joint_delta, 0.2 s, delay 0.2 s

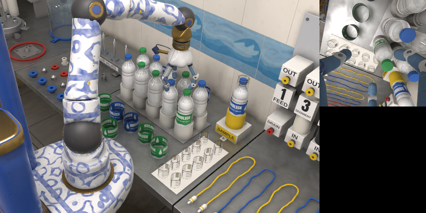R joints -51 28 -61 99 26 69 -12, 491 40 274, -1 0 -100, 100 -8 -1, 83, tips 0 -50 147, 43 25 146, -43 24 146. Torso joints 581. Base. Camera -335 -677 1027, 56 55 -62, 72 -70 4

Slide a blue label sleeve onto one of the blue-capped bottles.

R501501501499501501499501t500500500i500500500m500500500 B502534500
